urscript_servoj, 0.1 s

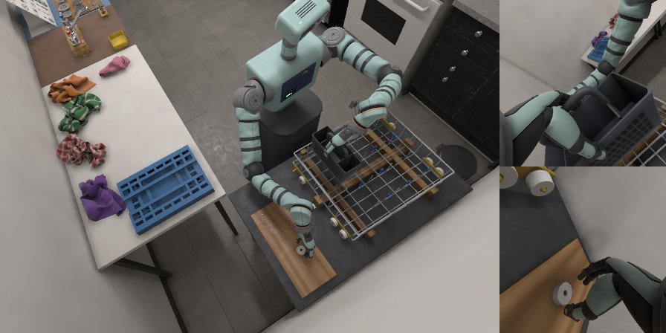R joints 40 33 -3 78 37 -93 34, 611 -412 916, -4 -34 -94, 99 -11 0, 45, tips 13 11 105, 20 68 105, 5 69 105. L joints 97 23 -51 78 129 -93 7, 439 -118 1170, 0 0 -100, 11 99 0, 70, tips 13 2 105, 20 -81 105, 6 -81 106. Torso joints 278. Base. Camera 714 -620 2101, -41 20 -89, 60 79 -10
servoj([0.6957, 0.5762, -0.0610, 1.3617, 0.6505, -1.6255, 0.5886]) # right
rq_move(113) # right
set_thumb([0.013, 0.011, 0.105]) # right
set_index([0.020, 0.068, 0.105]) # right
set_middle([0.005, 0.069, 0.105]) # right
servoj([1.6856, 0.3993, -0.8833, 1.3599, 2.2495, -1.6213, 0.1245]) # left
rq_move(32) # left
set_thumb([0.013, 0.002, 0.105]) # left
set_index([0.020, -0.081, 0.105]) # left
set_middle([0.006, -0.081, 0.106]) # left
set_torso([0.278])
set_base([0.000, 0.000, 0.0000])

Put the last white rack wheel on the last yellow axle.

servoj([0.6943, 0.5779, -0.0596, 1.3614, 0.6522, -1.6231, 0.5869]) # right
set_thumb([0.013, 0.010, 0.105]) # right
set_middle([0.005, 0.068, 0.105]) # right
servoj([1.6897, 0.3987, -0.8857, 1.3559, 2.2540, -1.6262, 0.1285]) # left
rq_move(80) # left
set_thumb([0.014, -0.023, 0.105]) # left
set_index([0.019, -0.068, 0.107]) # left
set_middle([0.005, -0.069, 0.105]) # left
set_base([0.000, 0.000, 0.0001])
